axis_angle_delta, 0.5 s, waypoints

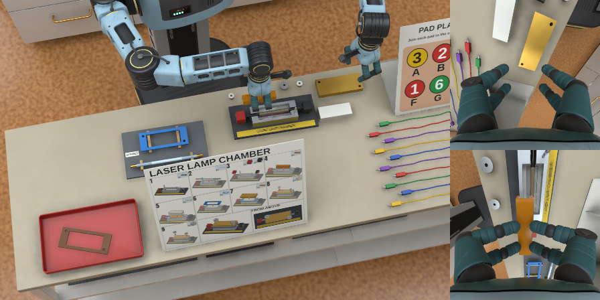R 448 80 918, 1 1 -100, 98 -21 1, 11, tips 19 -14 108, 19 14 109, -19 14 108, -19 -14 108. L 474 391 936, 0 0 -100, -99 -12 0, 50, tips 18 33 131, 19 -33 131, -19 -32 131, -19 33 131. Base. Camera 1239 -310 2625, -36 13 -92, 36 93 -1

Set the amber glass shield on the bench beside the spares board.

right position: -7.6 -11.4 -1.6; rotation: -0.10 0.72 0.68 0.7; gripper: 0.0; thumb: 0.0 0.4 -0.3; index: 0.0 -0.7 -0.4; middle: 0.0 -0.7 -0.4; ring: 0.0 0.6 -0.4
left position: 0.0 -0.1 0.0; rotation: 0.87 -0.50 0.03 0.1; gripper: 5.0; thumb: 0.0 0.1 0.0; index: 0.0 0.0 0.0; middle: 0.0 -0.1 0.0; ring: 0.0 0.1 0.0
base: 0.0 0.0 0.0
